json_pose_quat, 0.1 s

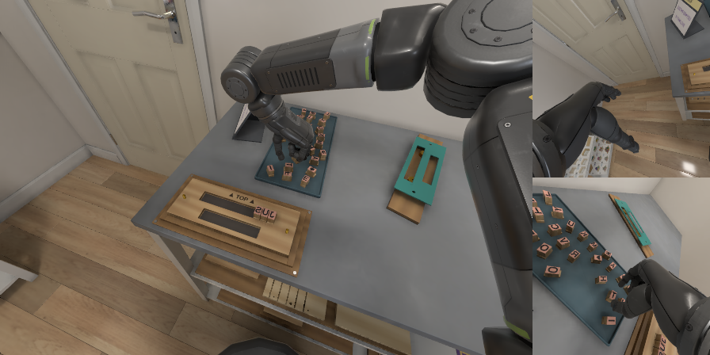R 557 -169 53, 0 0 -100, -25 -97 0, 17, tips 16 24 124, 15 69 126, 6 43 74, -10 41 66, -21 39 59. L 385 334 276, 0 0 -100, -100 0 0, 96, tips 15 12 123, 21 -106 124, 4 -106 125, -13 -107 122, -28 -104 102. Base. Head -12 35. Camera 198 -16 405, 64 -17 -75, -20 -98 5
{"right": {"position": [0.557, -0.169, 0.053], "rotation": [0.001, 0.992, -0.127, -0.001], "gripper": 0.017, "thumb": [0.016, 0.024, 0.124], "index": [0.015, 0.069, 0.126], "middle": [0.006, 0.043, 0.074], "ring": [-0.010, 0.041, 0.066], "little": [-0.021, 0.039, 0.059]}, "left": {"position": [0.385, 0.334, 0.276], "rotation": [0.002, 0.707, -0.707, 0.000], "gripper": 0.096, "thumb": [0.015, 0.012, 0.123], "index": [0.021, -0.106, 0.124], "middle": [0.004, -0.106, 0.125], "ring": [-0.013, -0.107, 0.122], "little": [-0.028, -0.104, 0.102]}, "base": [0.000, 0.000, 0.000], "head": [-0.205, 0.613]}

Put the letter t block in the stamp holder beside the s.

{"right": {"position": [0.557, -0.168, 0.047], "rotation": [0.001, 0.992, -0.126, -0.001], "gripper": 0.016, "middle": [0.006, 0.044, 0.074], "ring": [-0.010, 0.041, 0.065], "little": [-0.022, 0.039, 0.059]}, "head": [-0.202, 0.611]}
